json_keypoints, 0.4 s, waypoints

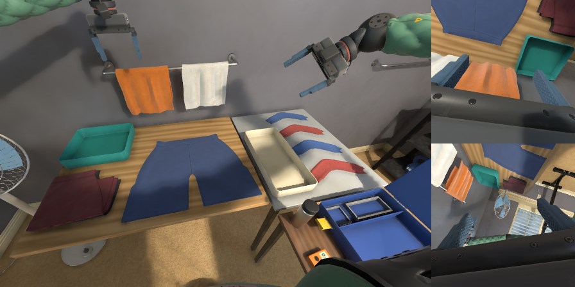R 606 -385 1285, 22 78 -59, -86 -13 -49, 110. L 849 181 1319, 0 0 -100, 0 100 0, 110. Base. Camera 143 -21 1493, 71 -15 -69, -21 -98 0
{"right": {"points": [580.3, -477.8, 1356.2, 662.5, -376.1, 1317.2, 550.4, -393.0, 1253.5]}, "left": {"points": [849.2, 181.0, 1438.8, 849.0, 246.3, 1318.9, 848.9, 116.3, 1318.6]}, "base": [0.0, 0.0, 0.000]}

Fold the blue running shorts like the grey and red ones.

{"right": {"points": [581.8, -490.5, 1320.8, 685.3, -405.3, 1295.4, 564.0, -363.0, 1275.4]}, "left": {"points": [849.0, 181.6, 1438.9, 848.8, 246.8, 1319.1, 848.9, 116.8, 1318.8]}}
